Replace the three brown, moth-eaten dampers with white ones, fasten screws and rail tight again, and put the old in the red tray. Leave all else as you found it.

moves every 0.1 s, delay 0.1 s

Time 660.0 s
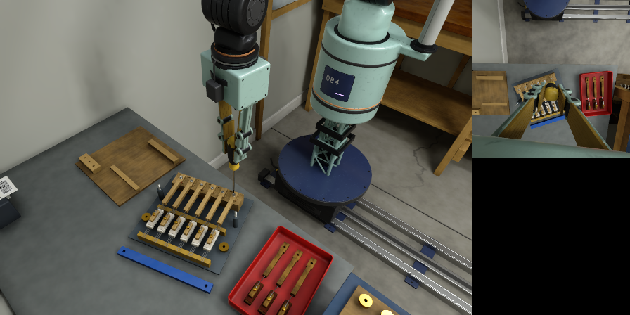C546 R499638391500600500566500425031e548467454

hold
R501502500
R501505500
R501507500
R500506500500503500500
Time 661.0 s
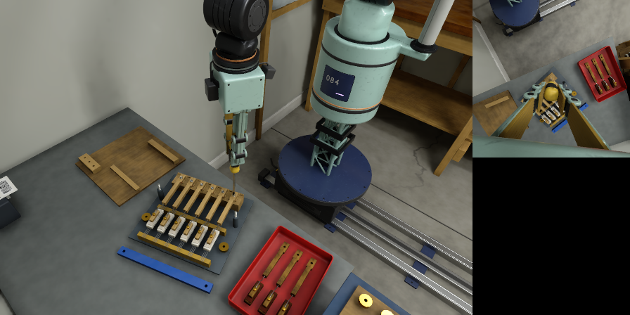C546 R499641391500600500522500403031e547468453

R500502499500541500500
R500502499500541500500
R500502500500540500500
R500502500499540500500
R499502500499541500500
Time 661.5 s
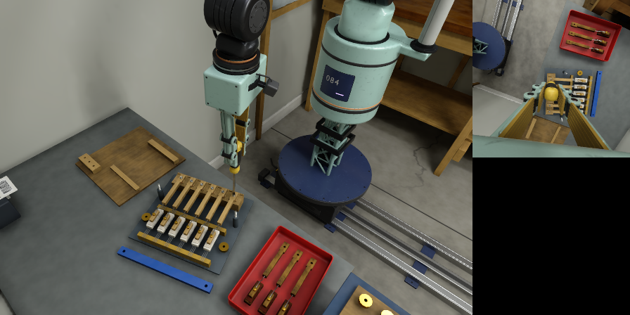C546 R499641390500600500447500415031e547469453

R499502500500540499500
R499502500500540500500
R499502500500541500500
R499502500500541500500
R499502500500540500500
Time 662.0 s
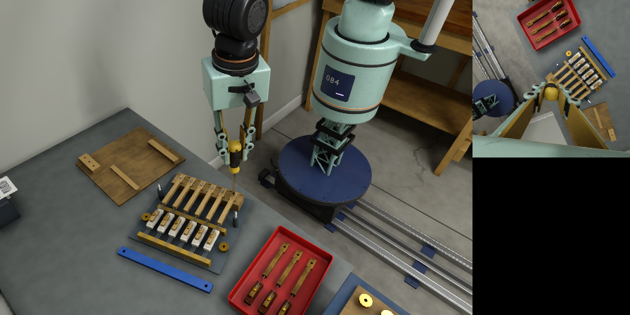C546 R499641390500600500403500477031e547469453

R500502501500540500500
R500502501500540500500
R500502500500541500500
R500502500500541500500
R500502500500540500500
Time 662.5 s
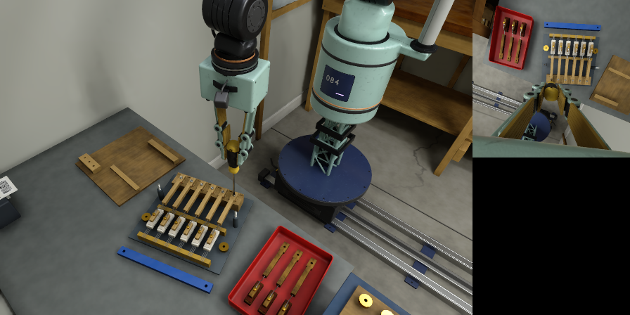C546 R499641390500600500414500552031e547469453

R500502500500540500500
R500502501500540500500
R499502501500541500500
R499502501499541499500
R500502501500540500500
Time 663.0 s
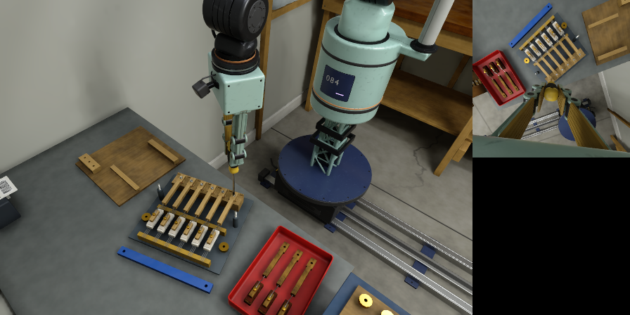C546 R499641390500600500475500597031e547469453

R500502500500540500500
R501502500500541500500
R500502500500541500500
R500502500499540500500
R500502500499540500500
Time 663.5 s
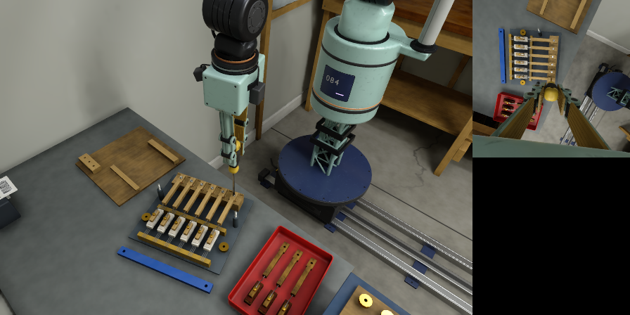C546 R499641391500600501551500586031e547469453

R500502501499540500500
R500502500499540500500
R500502500499541500500
R500502500499541500500
R500502500499540500500
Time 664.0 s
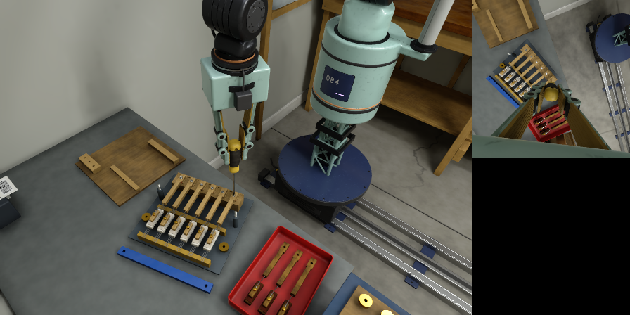C546 R499641391500600501597500526031e547469453

R500502500499540500500
R500502499500541500500
R500502499500536500500
R500502500499520500500
hold
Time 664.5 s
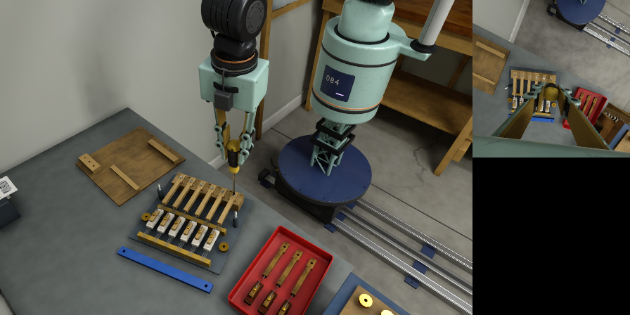C546 R499641391500600501592500461031e547469453

hold
hold
R500497499
R500493500500497501500
R500493500500483500500
